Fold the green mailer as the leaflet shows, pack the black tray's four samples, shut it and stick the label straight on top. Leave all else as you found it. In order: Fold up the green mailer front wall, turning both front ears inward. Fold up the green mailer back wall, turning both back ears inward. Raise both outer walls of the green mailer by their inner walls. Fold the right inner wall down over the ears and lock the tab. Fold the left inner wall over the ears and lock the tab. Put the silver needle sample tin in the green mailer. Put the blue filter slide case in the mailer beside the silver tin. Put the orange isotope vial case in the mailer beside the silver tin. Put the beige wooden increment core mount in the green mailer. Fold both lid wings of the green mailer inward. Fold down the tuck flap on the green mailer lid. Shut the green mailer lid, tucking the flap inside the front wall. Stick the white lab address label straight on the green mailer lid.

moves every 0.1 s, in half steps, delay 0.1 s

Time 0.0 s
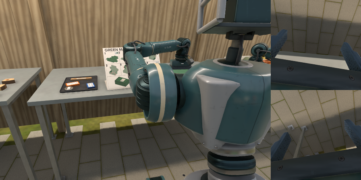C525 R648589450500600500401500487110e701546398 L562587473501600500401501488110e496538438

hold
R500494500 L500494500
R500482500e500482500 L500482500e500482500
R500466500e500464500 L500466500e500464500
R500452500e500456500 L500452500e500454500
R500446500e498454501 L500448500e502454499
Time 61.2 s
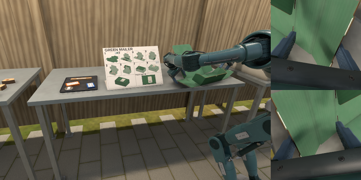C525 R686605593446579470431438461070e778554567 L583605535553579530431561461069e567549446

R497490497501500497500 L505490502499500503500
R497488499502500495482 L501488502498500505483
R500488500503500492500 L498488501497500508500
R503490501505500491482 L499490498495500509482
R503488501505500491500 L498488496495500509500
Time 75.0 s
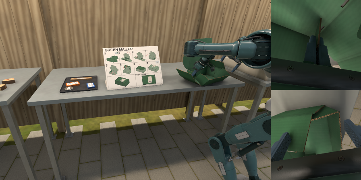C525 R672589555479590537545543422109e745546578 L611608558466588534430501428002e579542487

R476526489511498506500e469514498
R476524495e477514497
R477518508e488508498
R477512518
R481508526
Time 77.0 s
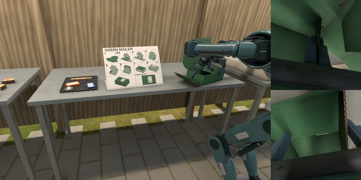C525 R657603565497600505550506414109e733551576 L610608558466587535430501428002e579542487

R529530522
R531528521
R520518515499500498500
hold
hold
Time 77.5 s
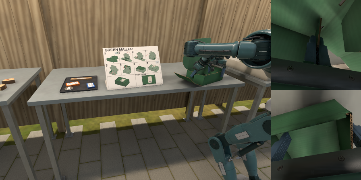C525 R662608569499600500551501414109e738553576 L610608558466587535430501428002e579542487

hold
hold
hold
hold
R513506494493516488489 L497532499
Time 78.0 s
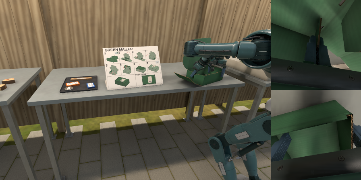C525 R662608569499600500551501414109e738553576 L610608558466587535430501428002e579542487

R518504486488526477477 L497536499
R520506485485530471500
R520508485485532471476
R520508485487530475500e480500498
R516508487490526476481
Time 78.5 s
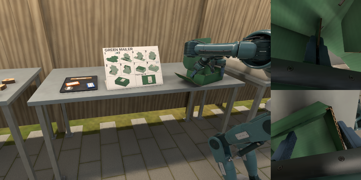C525 R665607563515598489532484407075e731553576 L611608558466587535430501429003e579542487

R516508487490524478500 L495534498495500498500
R517510484489524479481
R516510482488524477500e488500497
R513512485489524479500e487490499
R510518493492516486500e494494501
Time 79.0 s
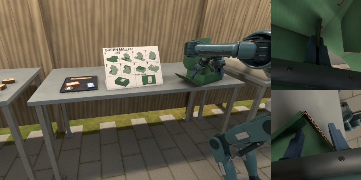C525 R668608558527593477512473404049e728552575 L611608559466587535430501428002e579542487

R511524504
R515520509
R518512516499504494500
R522506516
R523502514 L494534496
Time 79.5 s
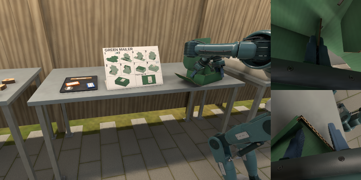C525 R669609559529592474508471405049e729552576 L611608559466587535430502429003e579542487

R521500508
R515502504
hold
hold
hold
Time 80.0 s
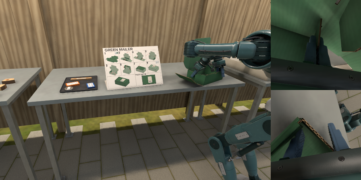C525 R671609560528592474508471405049e730552576 L611608559467587536429502430002e579542487

hold
hold
hold
hold
hold
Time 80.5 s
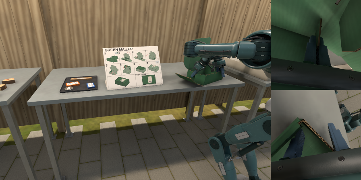C525 R671609560528592474508471405049e730552576 L612608559467587536429502430002e579542487

hold
hold
hold
L491542493489490494500
L495552493484484487500
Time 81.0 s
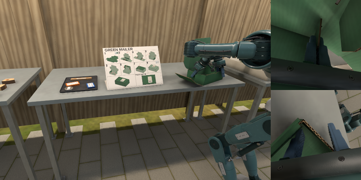C525 R671609560529592474507471405048e730552576 L612608559467587536429502429002e579542487

L499562492480482485500
L500566489481482482500
L501568487481482482500e509526507
L501564487482484484500
L499554487486488489500
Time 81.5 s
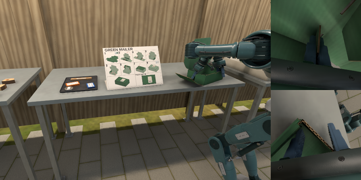C525 R671609560529592474507470405048e731552576 L614613560474594522439502421003e582545491

hold
hold
hold
R508502514498498496500 L492542486
R510502524498496496500
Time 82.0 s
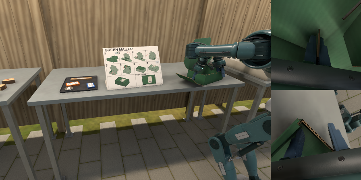C525 R672609560529592473507470405048e731552576 L614614559477595519441502419003e582545491

R509504520
hold
hold
R508504508500500496500
R512502517500498496500
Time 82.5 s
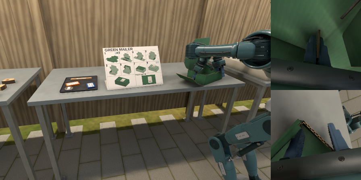C525 R672609562530592474510470405048e731552576 L614615559477595519441502419003e582546491

R513502525500494496500
R513502520
R512502512
hold
hold
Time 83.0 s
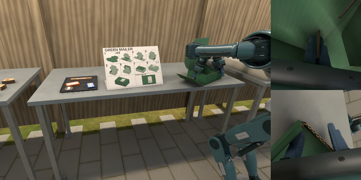C525 R672609565530592475514470406048e731551576 L614615559477596518441502419003e582546491

hold
hold
hold
hold
hold
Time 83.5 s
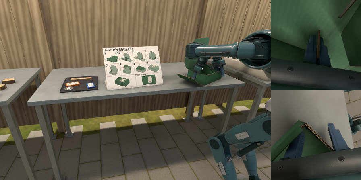C525 R673609565531592475514470406048e731551576 L614615559477596518441502419002e582546491

hold
hold
hold
R509506505
R509514505
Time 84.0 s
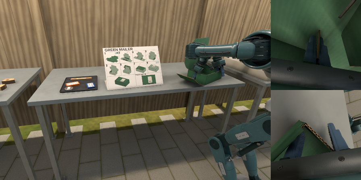C525 R673609565531592475514470406048e731551576 L614615559477596518441502419002e582546491

R509524505
R509534505
R509540507
R510538509
R509536507
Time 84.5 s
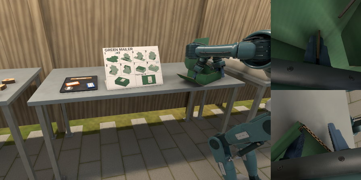C525 R673612564530592477515471405049e731552576 L614615559477596519441502419003e582546491

R510536502
R509538500
R507538497
R504538494
R503538492
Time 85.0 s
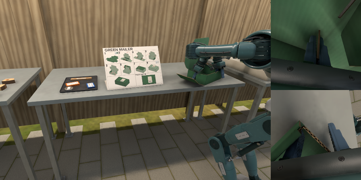C525 R673613565530593480515474405050e731553576 L614615559477596518441502419003e582546491

R502538490
R502538488
R502538488
hold
R503536488
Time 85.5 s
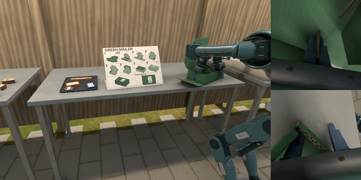C525 R672614565529594481513477404048e731553576 L614615559477596518441502419003e582546491

hold
R505534487483498492500
R505534487
hold
R505538487
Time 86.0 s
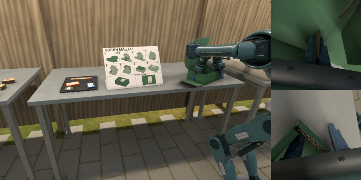C525 R672614565529594482512478403048e731553576 L614615559477596518441502419003e582546491

R505544487
R505548487
hold
R506546484
hold
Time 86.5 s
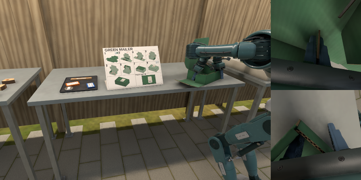C525 R672615565528595484512480403048e731553575 L614615559477596518441502419003e582546491

hold
R509516496478492490500
R509490507478488490500
R506484508
R500486504
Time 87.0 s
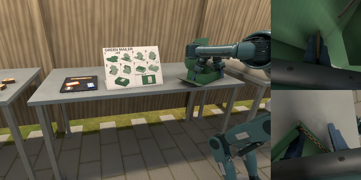C525 R673612566531593481516475404048e731553576 L614615559477596518441501419003e582546491

R496492502
R495496504
R501496508
R506494513
R509492511
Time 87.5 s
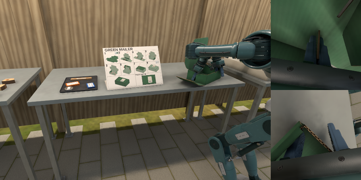C525 R673610567533592476517470406048e730552576 L614615559477596518442502419003e582546491

R510494509
R510498509
hold
hold
R509502507
R509512507
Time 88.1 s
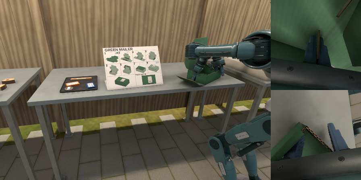C525 R673609567532592476518469406048e731551576 L614615559478596519442502419002e582546491

R509520507
R509526505
R509536507
R510540509
R512538508
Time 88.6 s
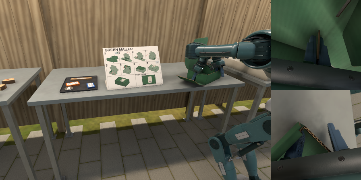C525 R673612567532592477518471406048e731553575 L614615559477596518441501419002e582546491

R512538503
R512538502
R512540497
R510540493
R509540490
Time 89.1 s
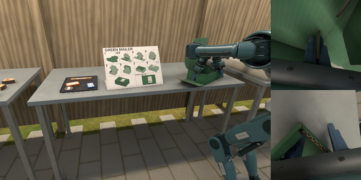C525 R673613568530593481518475405047e731553576 L614615559477596518441501419002e582546491

R508540488
R507542486
R507542486
hold
R509542485
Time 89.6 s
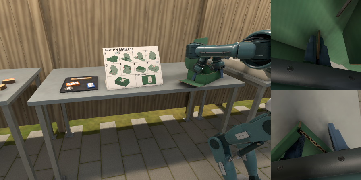C525 R672614568529594483516477404048e731553575 L614615559477596518442501419002e582546491

hold
hold
R509546485
R509550485
R511550484
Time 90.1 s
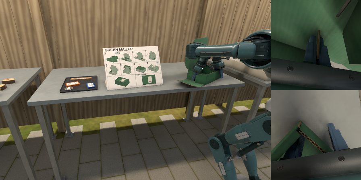C525 R672614568529594484516479404048e731554575 L614615559477596518441501419002e582546491

hold
hold
R505518491480492489500
R502494499480488489500
R496488500
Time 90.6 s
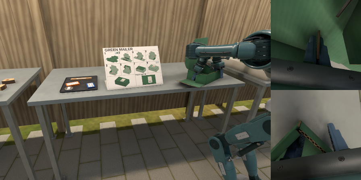C525 R672613568531594483519476405048e730553575 L614615559477596518442501419002e582546491

R491488500486496493500
R491492500
R495496504
R502496510e499488503
R506494513e504482505
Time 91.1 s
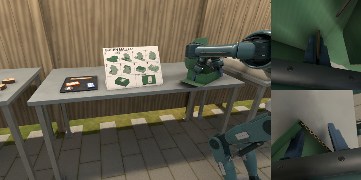C525 R672610569534592478520471407048e728552575 L614615559477596518442501419002e582546491

R509496511e507482506
R508496509e509484505
R508498508
R507500506
hold
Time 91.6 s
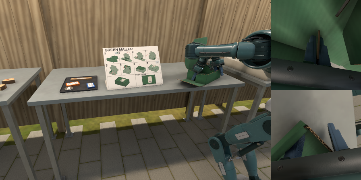C525 R673609569533592478521470407048e729549576 L614615559477596518442502419002e582546491

hold
R506500513
R505500517501500497500
R506500515
hold
R508502508
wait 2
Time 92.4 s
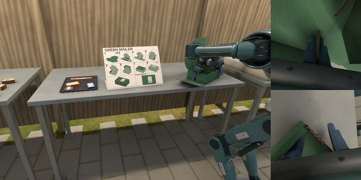C525 R673609571534591478522469408048e728549576 L614615559477596518442502419002e582546491

R508506508
R508516508
R508524508
R508532508
R508538509
R510540509
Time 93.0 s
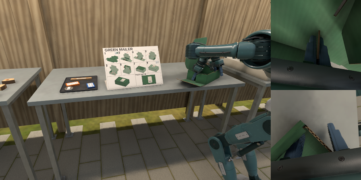C525 R672612570533592479523470407048e728550576 L614615559477596518441501419003e582546491

R509540507
R510538502
R511540500
R511540495
R509542492
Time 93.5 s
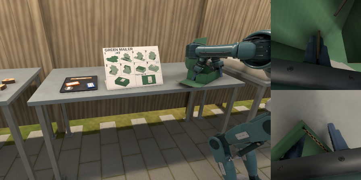C525 R672613571531593482523474406048e729550576 L614615559477596518442501419002e582546491

R507542491
R506542489
R505542487
R505544487
hold
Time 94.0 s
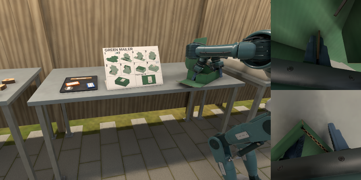C525 R672613571530594484522476405049e729550576 L614615559477596518442501419002e582546491

R508542488
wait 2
R508546488
R508550488
R508552488
hold
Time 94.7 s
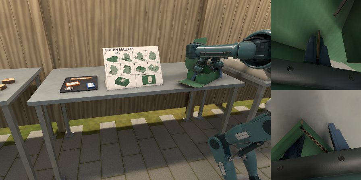C525 R671614571530594485522478405050e729551576 L614615559477596518441501419002e582546491

hold
hold
R505520491484498487500
R503496497484496487500
R498488496
R494488496
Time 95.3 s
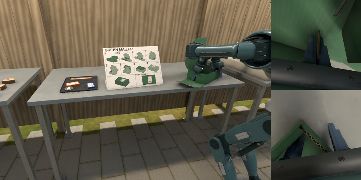C525 R672613571532593483523475406048e728550576 L614615559477596518442501419002e582546491

R494494496491500495500
hold
hold
R491480500504500505500
R486454497512500512500
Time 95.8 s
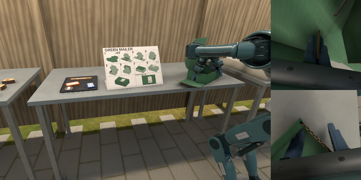C525 R671611570534592480523471407048e727549576 L614615559477596518442501419002e582546491

R489438500519500518500
R492434508523502523500e538460512
R491440515524508525500e542460510
R489456520521516524500
R486476528516532526500
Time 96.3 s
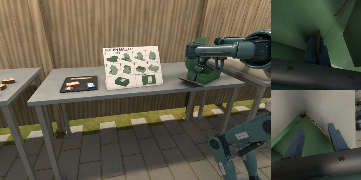C525 R669594572514599499523495403048e737540578 L614615559477596518442501419002e582546491

R485494535509546526500
R484504539507550527500
R483508540507552527497
R483506542508552529500
R483506542510552528500
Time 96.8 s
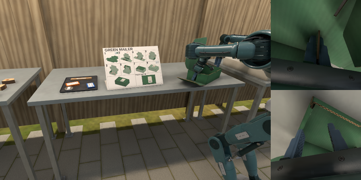C525 R665592581490599508478506403045e747543578 L614615559477596518442501419002e582546491

R483504542509552526500
R485504541507550527500e523510497
R486504543508550529500e518510497
R487504540507548527500e514514496
R491504524505530515500e504508498
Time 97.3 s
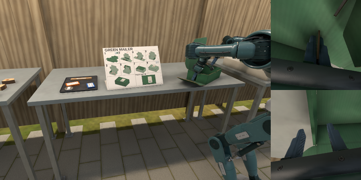C525 R661593592472592527433502425045e752546577 L614615559477596518442501419002e582546491

hold
hold
R499502503
R499508503499500498497
R500530500492500492500
